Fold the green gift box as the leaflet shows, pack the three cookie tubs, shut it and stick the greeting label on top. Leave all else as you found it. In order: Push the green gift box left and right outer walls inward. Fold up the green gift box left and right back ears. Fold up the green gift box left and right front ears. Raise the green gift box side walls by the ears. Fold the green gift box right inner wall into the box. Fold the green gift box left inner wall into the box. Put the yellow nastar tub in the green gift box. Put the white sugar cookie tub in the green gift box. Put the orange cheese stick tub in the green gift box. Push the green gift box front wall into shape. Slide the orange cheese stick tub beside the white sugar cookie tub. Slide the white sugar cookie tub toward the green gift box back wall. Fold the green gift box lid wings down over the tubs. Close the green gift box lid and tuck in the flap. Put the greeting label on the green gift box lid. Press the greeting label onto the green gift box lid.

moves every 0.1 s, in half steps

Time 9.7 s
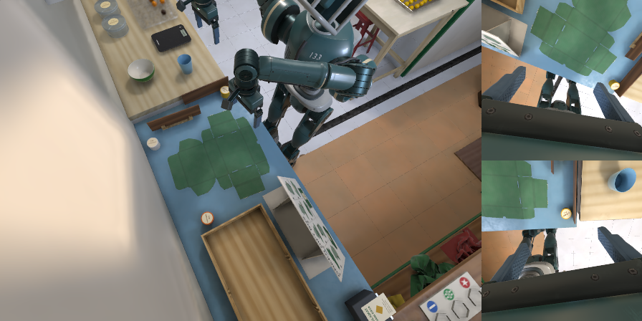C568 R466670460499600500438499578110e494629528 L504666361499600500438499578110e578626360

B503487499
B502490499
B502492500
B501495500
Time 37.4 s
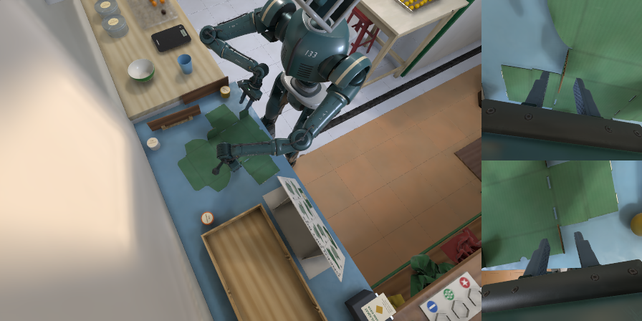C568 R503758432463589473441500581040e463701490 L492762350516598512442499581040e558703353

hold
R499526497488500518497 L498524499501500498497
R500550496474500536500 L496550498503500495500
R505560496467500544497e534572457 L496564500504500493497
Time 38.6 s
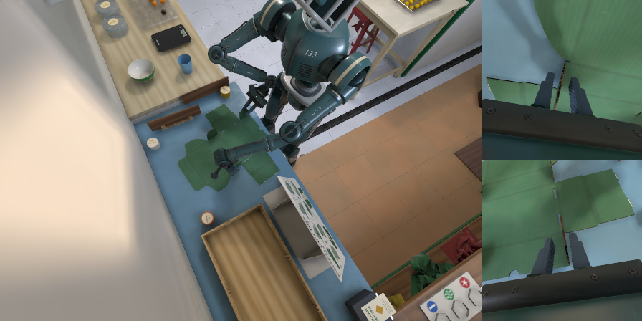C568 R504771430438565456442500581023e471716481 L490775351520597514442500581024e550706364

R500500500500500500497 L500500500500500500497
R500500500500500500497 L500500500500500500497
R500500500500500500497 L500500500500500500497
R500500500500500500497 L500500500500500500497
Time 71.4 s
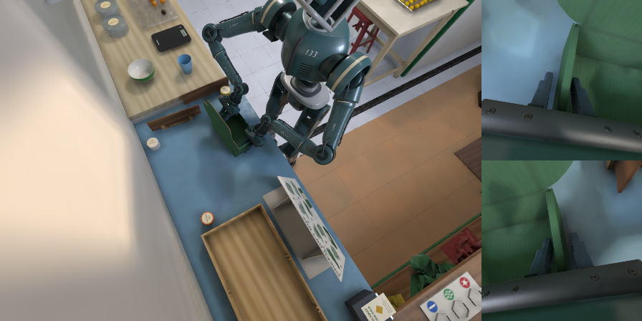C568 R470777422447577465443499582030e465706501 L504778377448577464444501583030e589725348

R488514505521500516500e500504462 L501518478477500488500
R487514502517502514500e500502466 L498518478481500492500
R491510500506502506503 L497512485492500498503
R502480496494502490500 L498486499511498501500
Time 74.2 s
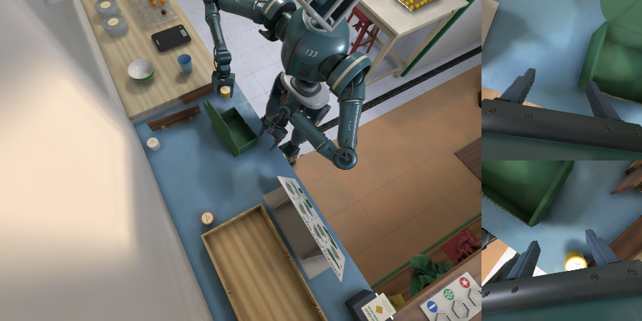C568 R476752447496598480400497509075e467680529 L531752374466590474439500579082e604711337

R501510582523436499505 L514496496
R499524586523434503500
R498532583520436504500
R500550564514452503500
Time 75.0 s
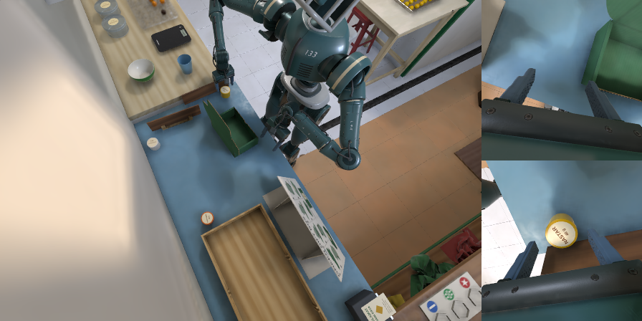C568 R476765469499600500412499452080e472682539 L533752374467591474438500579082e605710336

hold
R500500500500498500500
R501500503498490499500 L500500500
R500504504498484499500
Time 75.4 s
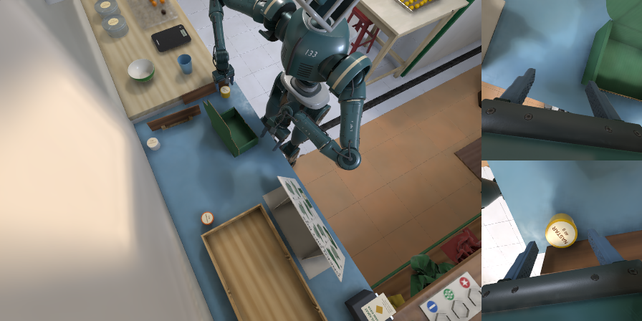C568 R476765469499600499414499449080e472682539 L533752374466591474438500579082e605710336

R500530504500486500500
R499558502
R502574501
R502570501
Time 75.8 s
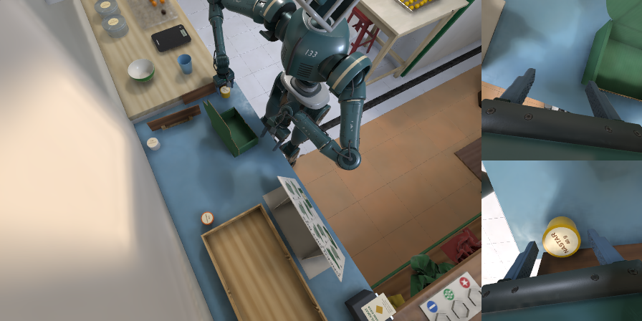C568 R476775470499600500417499444080e471685536 L533752374466591474438500579082e605710336

R502544501
hold
hold
R500498500500500500496
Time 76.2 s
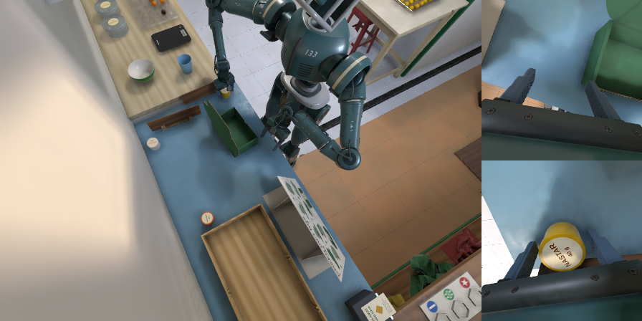C568 R476780470499600500417499444080e470687534 L533751374466591474438500579082e605710336

hold
hold
hold
R498500499500500500477
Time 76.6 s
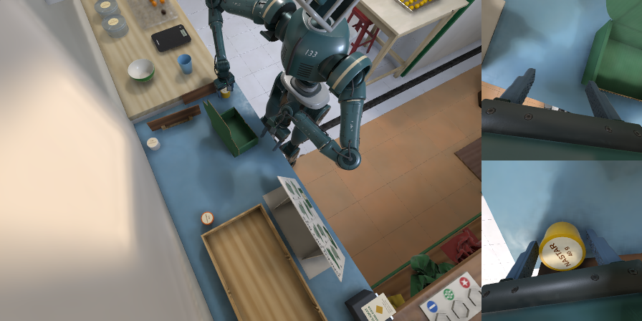C568 R476780470499600500417499444076e470687534 L533751374466591474438500579082e605710336

hold
hold
hold
hold
R500500500499500502494
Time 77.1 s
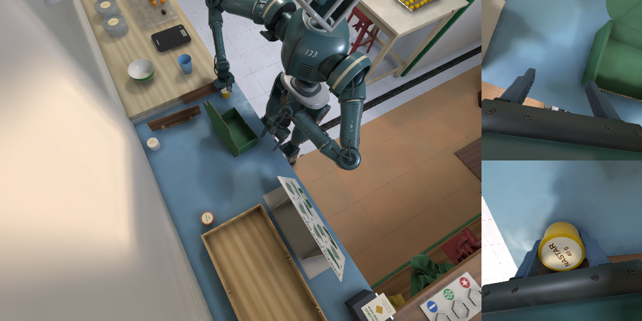C568 R476780470499600500417499444058e470687534 L533751374466591474438500579082e605710336

R500492500
R500456500
R500424500e512470525
R502438501
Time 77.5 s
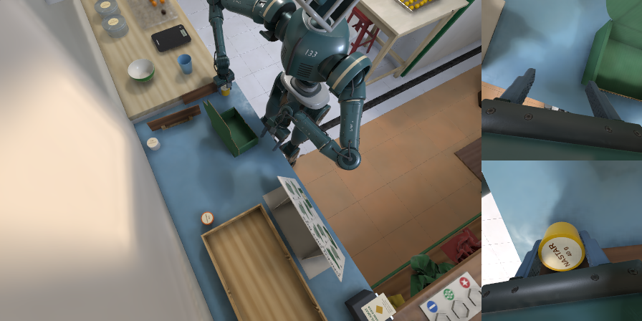C568 R476772470499600499417498444058e471684538 L533752374466591474438500579082e605710336

R500476500501500498500
R500498500
hold
R502492496
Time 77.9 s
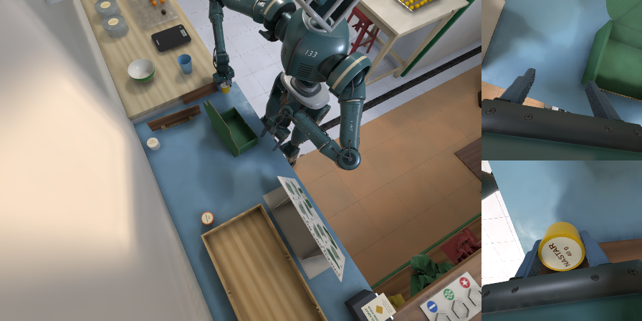C568 R476769470499600499417499444058e472683538 L533751374466591474438500579082e605710336

R503456486
R507420470500504500500
R510418456500522500500
R512440443502542501500
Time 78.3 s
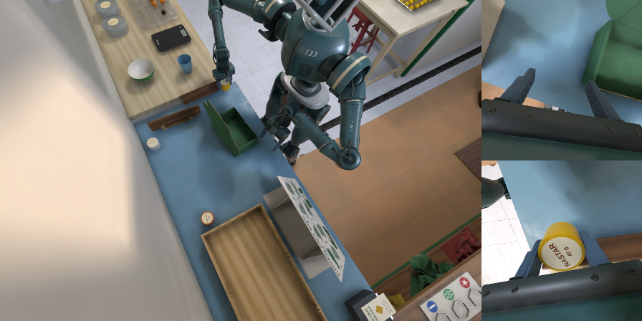C568 R477756465499600499414499449058e470680536 L533751374466590474438500579082e605710336

R511468433502560501500
R509488425499572502500e466494416
R509498425499578502500e470492413
R510498426499578502500e476500414
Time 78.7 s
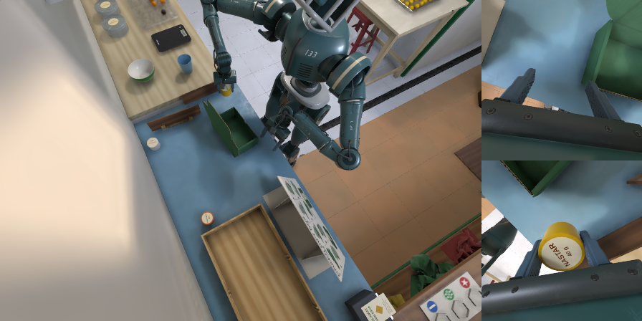C568 R479752450499600500400499495058e463678520 L533751374466591474438500579082e605710336

R510496426499578502500e481502417
R511500424500580500500e486506415
R511504415499578502500e489504410
R514510406499576502500
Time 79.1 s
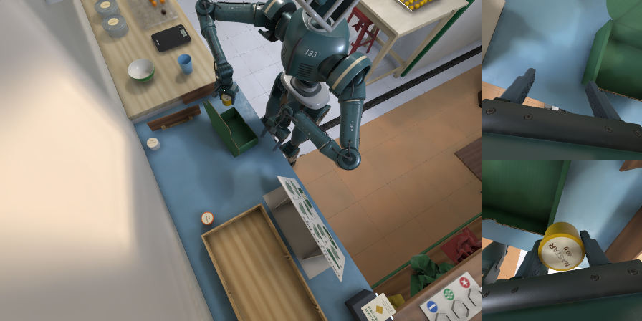C568 R482752434499600501413499550058e460679502 L533752374467591474438500579082e605710336

R517514396499574502500
R518520399499568502500
R512514431499544502500
hold
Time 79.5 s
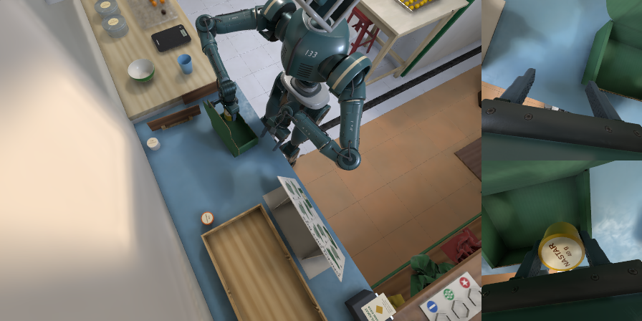C568 R485755415499600502443498582058e461683482 L533752373466591474438500579082e605710336

hold
R501500503498500499500
R500506500
R499538497
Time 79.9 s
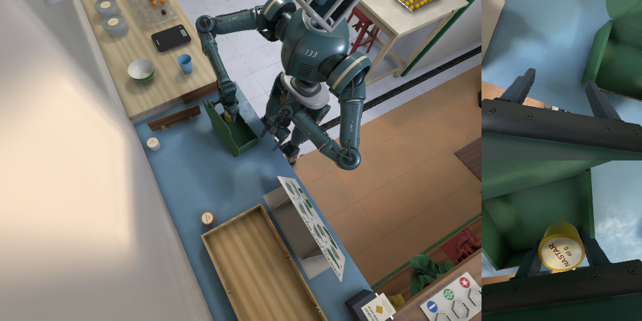C568 R485755414499600501445499583058e461683483 L533751374466591474438500579082e605710336

R496572498
R498592499e508544486
R498592499e509540482
R500574500
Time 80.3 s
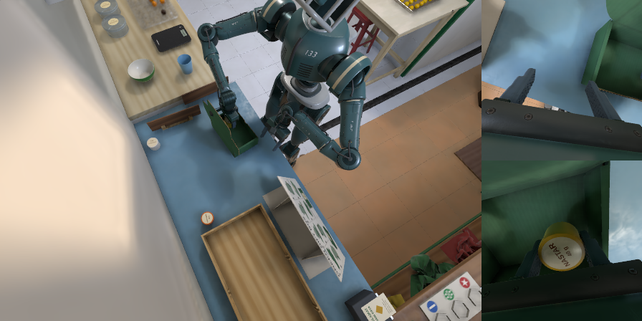C568 R484772414500600501445499583058e463691480 L533751374466591474438500579082e605710336

R500552500
R500526500
R500508500500500500512
hold
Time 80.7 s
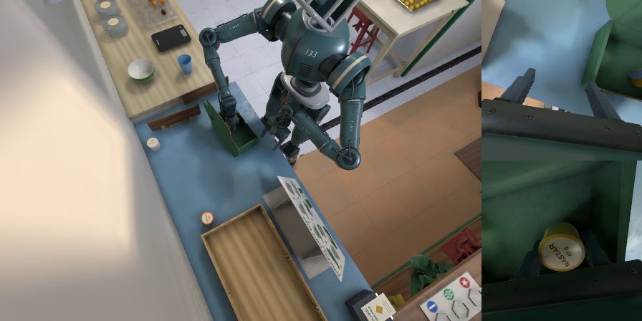C568 R484779414499600501445499583059e464695479 L533751374466591474438500579082e605710336

hold
hold
R500494500
R500466500
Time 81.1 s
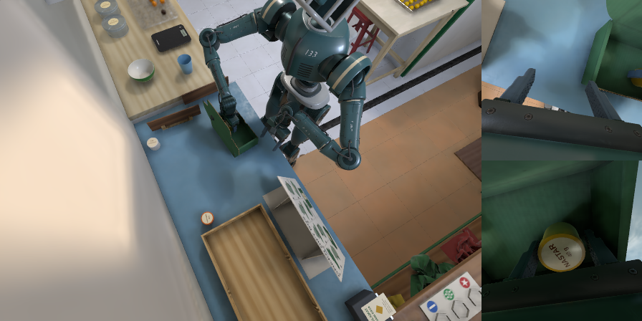C568 R484779414499600501445499583070e464695479 L533752374466591474438500579082e605710336

R500432500
R502408508
R500402521499500502503e486444534
R485416544497504505500e487448554
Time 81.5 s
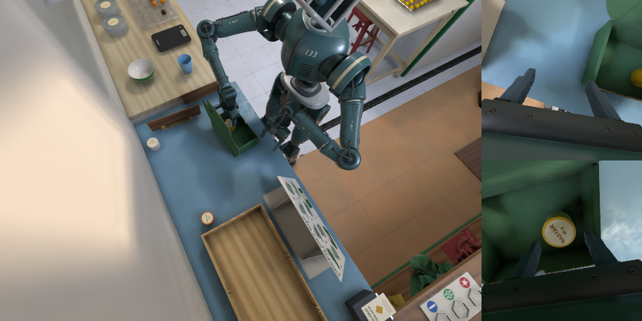C568 R485762416499600500445499583070e461686483 L533751374466591474438500579082e605710336

R465436565494508511507e488456582
R449460582492510514500
R444472588492512514504
R438480589491514516500
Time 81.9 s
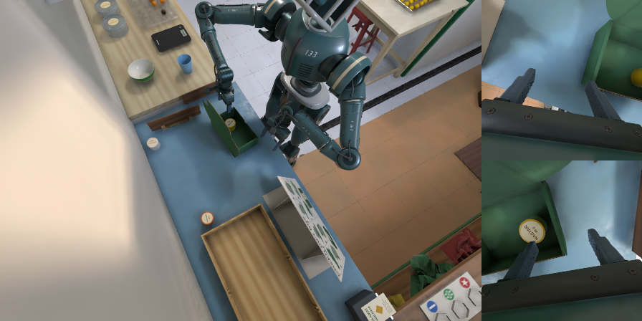C568 R476752431490599495450499587081e460680503 L533751374466591474438500579082e605710336

R432482584491514516500
R418486567494512515500e521492591
R405488546494512515500e520490565
R394490529495512513500
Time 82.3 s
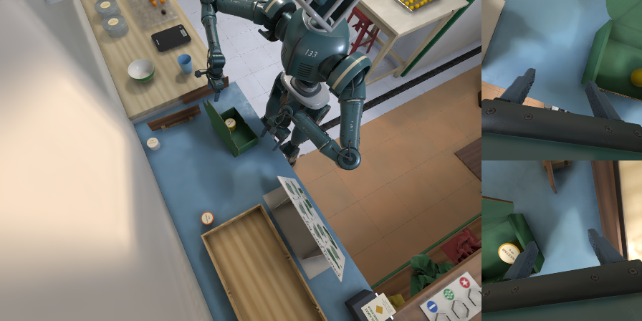C568 R459749446478597491459499591081e464678523 L533751374466591474438500579082e605710336

R391492521496512512500
R390492511495512513500
R390492502495512513500
R392496485496510512500
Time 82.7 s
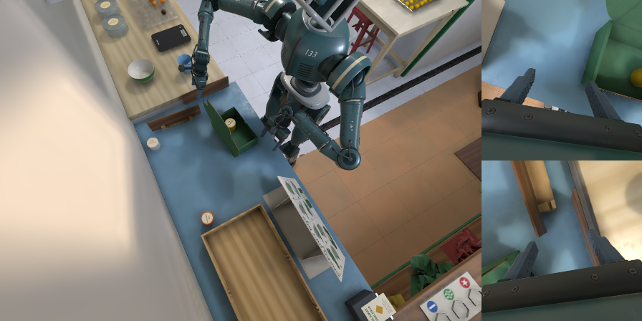C568 R436747449469595490467499594081e465678526 L533751374466591474438500579082e605710336

R395498466498508508500e483494448
R400502453498508508500
R402502445498508508500
R406504443499508506500
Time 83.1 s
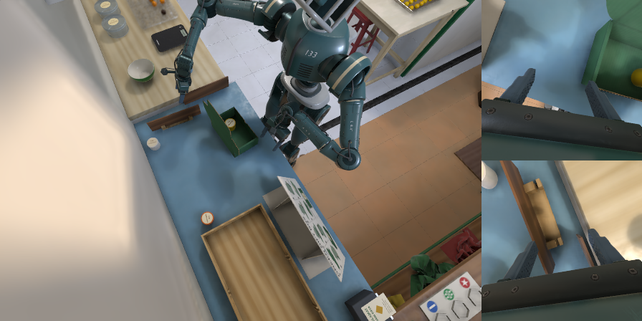C568 R415747441463593491473499596081e461678513 L533752374466591474438500579082e605710336

R407504441499508506500
R408504439498508508500
R413502442498508508500e500518398
R446502462e504508429
